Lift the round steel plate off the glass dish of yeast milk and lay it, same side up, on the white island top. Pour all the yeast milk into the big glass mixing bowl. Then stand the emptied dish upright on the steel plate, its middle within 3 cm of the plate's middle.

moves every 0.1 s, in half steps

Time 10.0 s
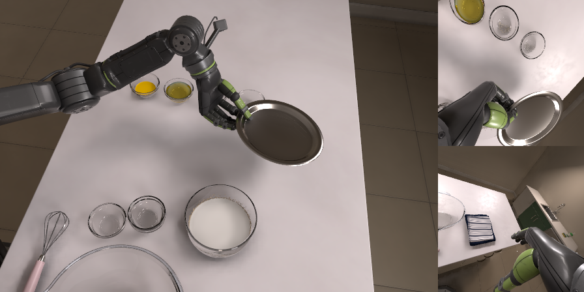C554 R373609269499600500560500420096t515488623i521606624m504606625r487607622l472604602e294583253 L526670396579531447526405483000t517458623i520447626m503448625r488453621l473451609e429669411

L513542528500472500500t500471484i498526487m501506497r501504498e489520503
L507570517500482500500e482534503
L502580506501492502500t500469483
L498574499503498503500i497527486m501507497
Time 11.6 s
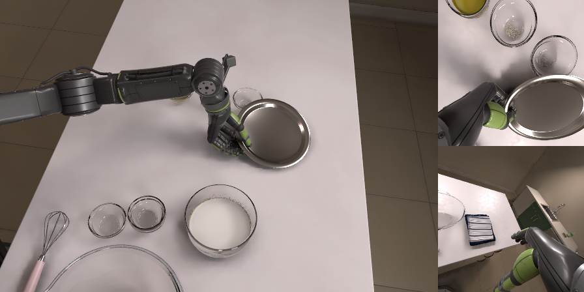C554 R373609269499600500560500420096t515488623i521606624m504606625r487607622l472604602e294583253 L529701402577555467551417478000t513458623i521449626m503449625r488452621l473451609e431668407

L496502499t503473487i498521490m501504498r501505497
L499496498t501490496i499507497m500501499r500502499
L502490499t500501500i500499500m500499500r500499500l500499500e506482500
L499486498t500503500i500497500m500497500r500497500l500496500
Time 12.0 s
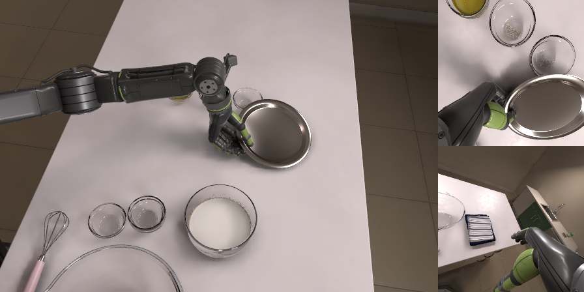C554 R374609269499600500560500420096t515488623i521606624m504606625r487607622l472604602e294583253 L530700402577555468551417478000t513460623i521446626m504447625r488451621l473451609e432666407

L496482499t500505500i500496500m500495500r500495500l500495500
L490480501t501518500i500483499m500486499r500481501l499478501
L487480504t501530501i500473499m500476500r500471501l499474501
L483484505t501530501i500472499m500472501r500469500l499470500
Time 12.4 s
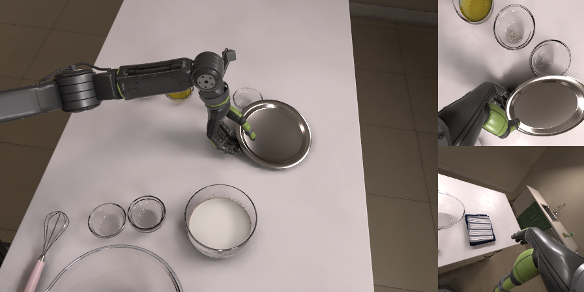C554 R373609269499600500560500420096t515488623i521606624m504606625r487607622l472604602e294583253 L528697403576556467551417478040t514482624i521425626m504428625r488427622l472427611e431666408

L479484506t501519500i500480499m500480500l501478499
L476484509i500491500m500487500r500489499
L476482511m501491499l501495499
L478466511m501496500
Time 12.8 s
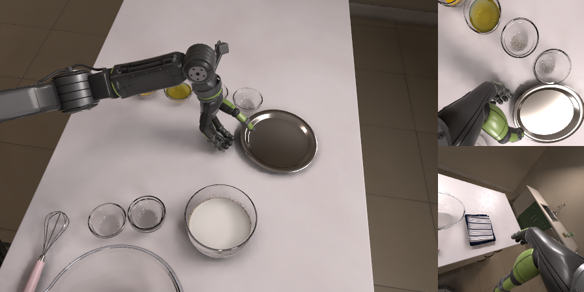C554 R373609269499600500560501420096t515488623i521606624m504606625r487607622l472604602e294583253 L524693405576556467551417478069t515495624i521411626m504410625r488412621l473410609e429669410

L478448509m501500500
L473426508502502499500m500502500
L469412507506504498500
L468418499511512495500
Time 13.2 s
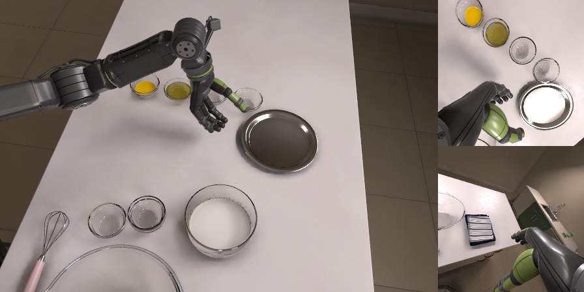C554 R373609269499600500560500420096t515488623i521606624m504606625r487607622l472604602e294583253 L518677406576556467549417474069t515495624i521411626m504412625r488412621l472409609e429667412

L472434490519522492500
L480460483522528491500
L487484479522528491500
L489496478522528489500
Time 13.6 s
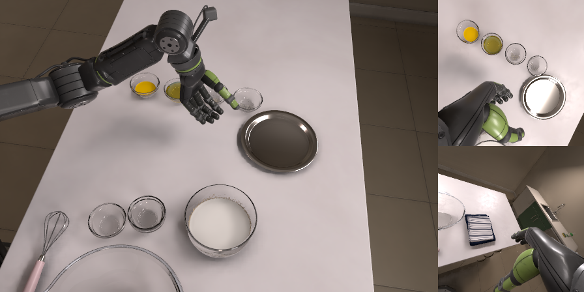C554 R373609269499600500560500420096t515488623i521606624m504606625r487607622l472604602e294583253 L514670402572557461536420452068t515495624i521411626m504412625r488412621l472409609e428667413

L489496478522528489500
L489494478522528489500
L489494476522528491500
L489494476524528491500
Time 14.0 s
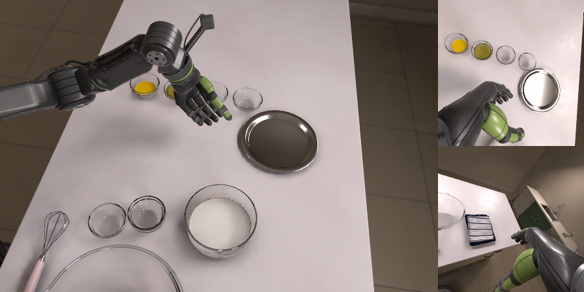C554 R373609269499600500560500420096t515488623i521606624m504606625r487607622l472604602e294583253 L512670397567559456518429432068t515495624i521411626m504412625r488412621l472409609e426670414

L491494476524528489500e487506512
L491496478522528489500
L489496478522528489500
L489494476522528489500
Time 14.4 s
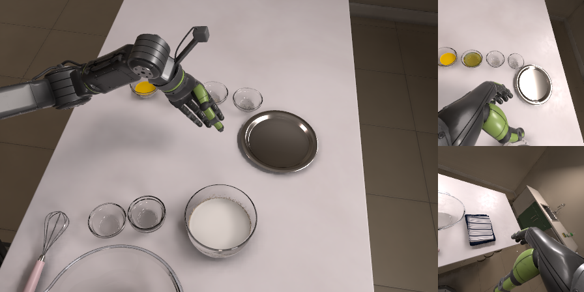C554 R373609269499600500560500420096t515488623i521606624m504606625r487607622l472604602e294583253 L510670391562562452496442419068t515495624i521411626m504412625r488412621l472409609e423672416

L491494476522526491500
L491494476522526491500
L491494478522528489500
L489494478522528489500
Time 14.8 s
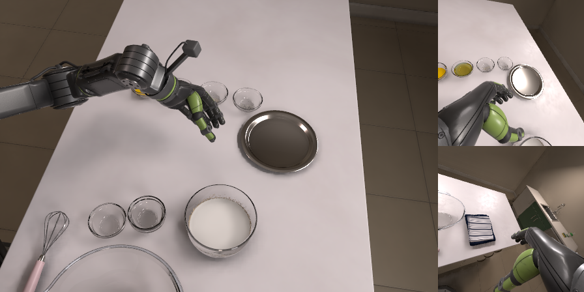C554 R373609269499600500560500420096t515488623i521606624m504606625r487607622l472604602e294583253 L508669386557566451474457413068t515495624i521411626m504412625r488412621l472409609e421674417

L489494476522528491500
L491496476522528491500
L491496476522528489500
L491494476522528489500
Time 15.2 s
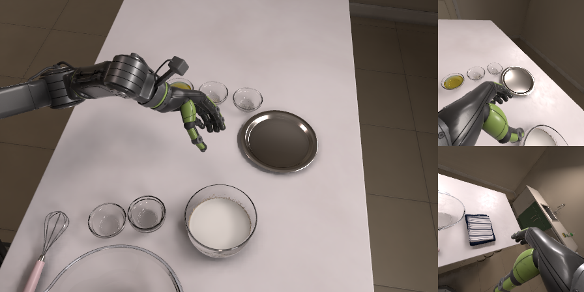C554 R373609269499600500560500420096t515488623i521606624m504606625r487607622l472604602e294583253 L506669381551571451453475415068t515495624i521411626m504412625r488412621l472409609e419675419

L491494476524528491500e489498512
L489494476524528491500e489496512
L488494474522528489500
L490496474522528489500
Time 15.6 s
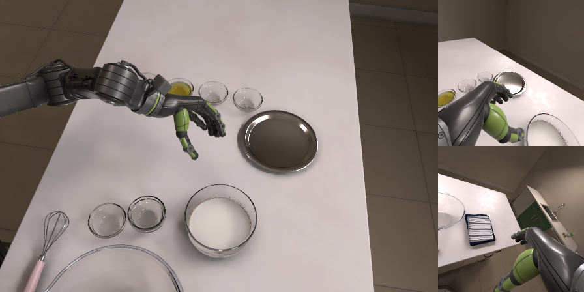C554 R373609269499600500560500420096t515488623i521606624m504606625r487607622l472604602e294583253 L504669375546576454434494425068t515495624i521411626m504412625r488412621l472409609e417675421

L491496476522528491500
L491494476522528491500
L490494474522528489500
L488494474522528489500
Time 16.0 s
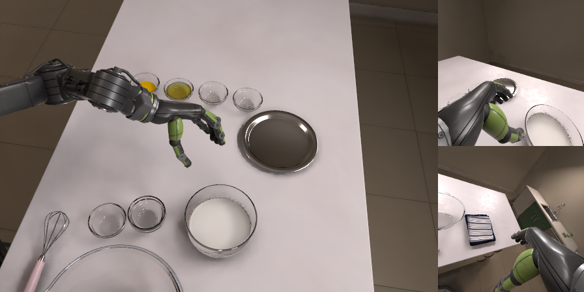C554 R373609269499600500560500420096t515488623i521606624m504606625r487607622l472604602e294583253 L502668370542580458420511441068t515495624i521411626m504412625r488412621l472409609e415675422

L489496476522528491500
L490494474522528489500
L490494474522526489500
L488496474522526491500e495490510
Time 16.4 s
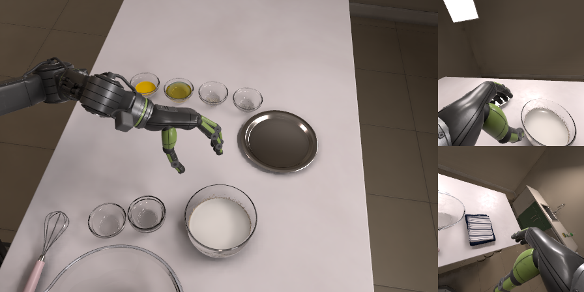C554 R373609269499600500560500420096t515488623i521606624m504606625r487607622l472604602e294583253 L500668365540584464411526462068t515495624i521411626m504412625r488412621l472409609e414675423

L488496474522528491500
L488494474522528489500
L490494474524528489500
L490496474524528491500
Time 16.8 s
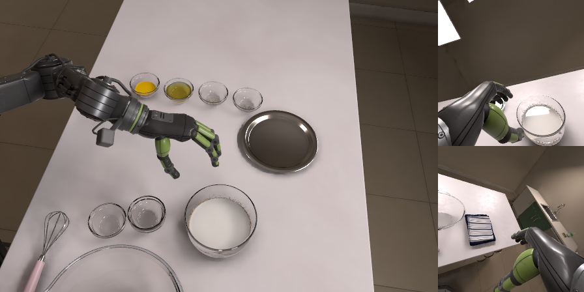C554 R373609269499600500560500420096t515488623i521606624m504606625r487607622l472604602e294583253 L497668359539587471408538488068t515495624i521411626m504412625r488412621l472409609e414673424

L488494474522528491500
L488494474522528489500
L488496474522528489500
L488496474522528491500
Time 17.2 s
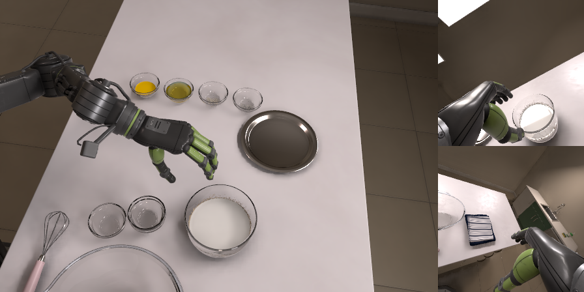C554 R373609269499600500560500420096t515488623i521606624m504606625r487607622l472604602e294583253 L495667354540589477412544515068t515495624i521411626m504412625r488412621l472409609e414671425

L491500476522528491500
L491520478519522492500
L491540484513516494500e486500510
L493542492507510496500
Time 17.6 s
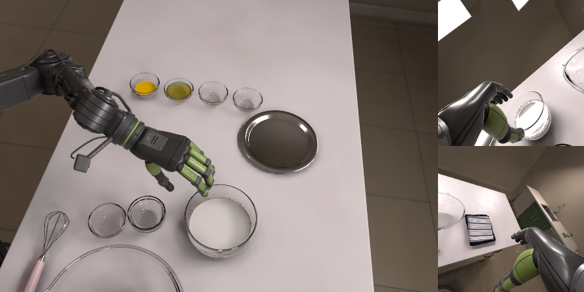C554 R373609269499600500560500420096t515488623i521606624m504606625r487607622l472604602e294583253 L494674350542589482418546534068t515495624i521411626m504412625r488412621l472409609e413670426

L497534497
L498518499
hold
hold
hold
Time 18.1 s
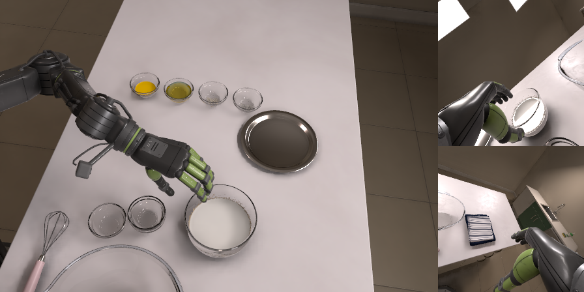C554 R373609269499600500560500420096t515488623i521606624m504606625r487607622l472604602e294583253 L494677350542589482418546535068t515495624i521411626m504412625r488412621l472409609e411671427

L500504500500506500500t500493501i500504500m500505501r500505500l500506500
L503510503500512500500
L506516506501516502500t500494500i500504500m500505500r500505500l500505500
L506518506500520500500t500497500i500504500m500505500r500505500l500505500e487510504
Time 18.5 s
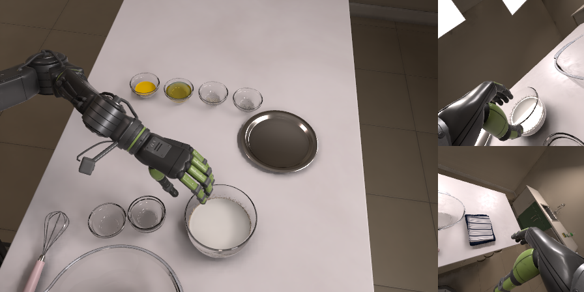C554 R373609269499600500560500420096t515488623i521606624m504606625r487607622l472604602e294583253 L495680351540589479421545541058t515489625i521415626m504417626r488416621l472416609e410672427

L506520506500522500500t500497500i500504500m500505500r500505500l500506500e487518500
L506524506500522500500t500497500i500505500m500505500r500505500l500506500e490512501
L506532505499518498500t500496500i500505500m500506500r500505500l500506500
L503540503500512500500t500496500i500505500m500506500r500505500l500506500
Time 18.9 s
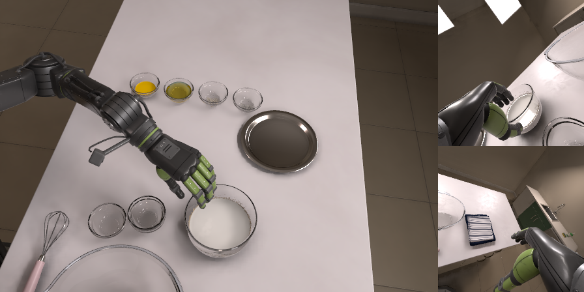C554 R373609269499600500560500420096t515488623i521606624m504606625r487607622l472604602e294583253 L496686352537589473428546553048t515485625i521421626m504423626r488422621l472423609e407674428

L501542502500506500500t500496500i500505500m500506500r500505500l500506500
L498540501t500496500i500505500m500506500r500505500l500505500
L498534499t500496500i500506500m500506500r500505500l500505500
L498528499t500495500i500506500m500506500r500505500l500505500
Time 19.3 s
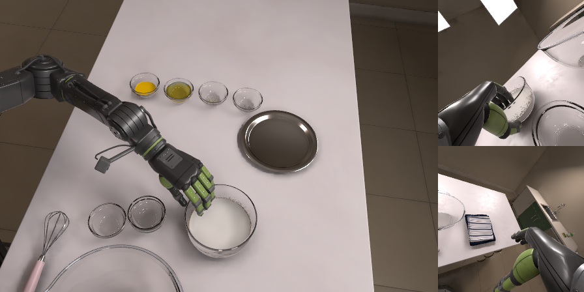C554 R373609269499600500560500420096t515488623i521606624m504606625r487607622l472604602e294583253 L497695353536589472430546555036t515480625i521427626m504431626r488429621l472430609e405676428

L498514499t500495500i500506500m500506500r500504500l500505500
Lt500495500i500506500m500506500r500504500l500499500
Lt500495500i500506500m500506500r500504500l500499500
L498500501t500494500i500506500m500506500r500504500
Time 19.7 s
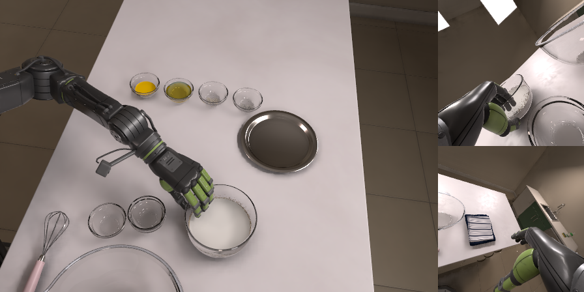C554 R373609269499600500560500420096t515488623i521606624m504606625r487607622l472604602e294583253 L497697353536589472430546555023t515475625i521435626m504438626r488434621l473431609e405677428

L498498499500500500500t500494500i500506500m500506500r500504500
L499498498t500494500i500506500m500506500r500504500
Lt500494500i500506500m500506500r500504500
Lt500494500i500506500m500506500r500504500
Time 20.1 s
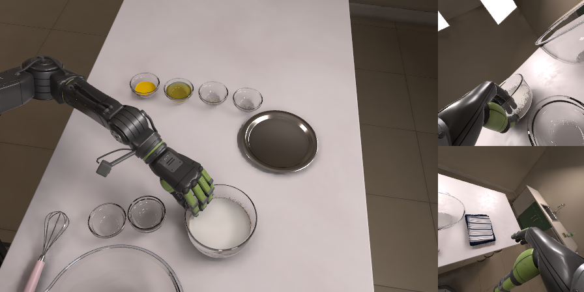C554 R373609269499600500560500420096t515488623i521606624m504606625r487607622l472604602e294583253 L497697353536589472430546555009t515467625i521442626m504446626r488439621l473430609e405677428

Lt500494499i500507499m500504499r500504500
Li500505499r500504500
Lt501484494i499509496m500505497r500511500
Lt503472487i499515493m500508495l500501500
